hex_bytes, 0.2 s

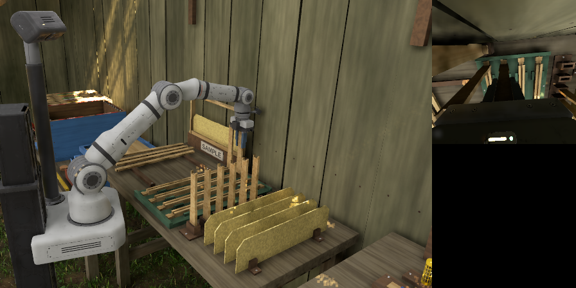R 131 569 1558, 0 100 0, 59 0 -81, 26. Base. Camera 748, 1 34 94, 100 -3 0

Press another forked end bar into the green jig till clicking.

7FA80979C8008098029D6800800800
